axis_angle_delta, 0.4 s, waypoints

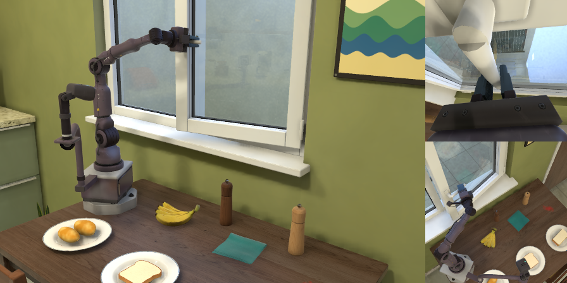R 367 76 718, 70 70 -14, 4 15 99, 17. Camera 680 -1630 802, -13 95 -28, 99 14 2

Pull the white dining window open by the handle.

position: -1.4 -7.8 0.0; rotation: -0.01 0.01 1.00 9.4; gripper: 0.1
